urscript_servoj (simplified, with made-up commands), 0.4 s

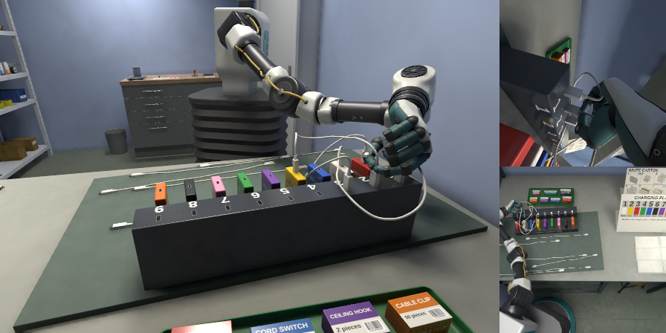R joints 47 35 45 -42 -85 12, 411 -708 152, -73 -47 -49, 54 -84 0, 0, tips 17 37 106, 19 52 107, 7 45 62, -10 43 56, -22 41 51. Torso joints 335. Base. Camera 340 -1180 347, -25 89 -39, 96 26 -2
servoj([0.8189, 0.6136, 0.7800, -0.7352, -1.4788, 0.2101])
rq_move(255)
set_thumb([0.017, 0.037, 0.106])
set_index([0.019, 0.052, 0.107])
set_middle([0.007, 0.045, 0.062])
set_ring([-0.010, 0.043, 0.056])
set_little([-0.022, 0.041, 0.051])
set_torso([0.335])
set_base([0.000, 0.000, 0.0000])

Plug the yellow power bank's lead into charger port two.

servoj([0.8109, 0.6143, 0.7943, -0.7331, -1.4867, 0.2038])
rq_move(218)
set_thumb([0.018, 0.026, 0.108])
set_index([0.017, 0.067, 0.107])
set_middle([0.006, 0.046, 0.072])
set_ring([-0.010, 0.040, 0.066])
set_little([-0.021, 0.039, 0.059])
set_base([0.000, 0.000, 0.0004])
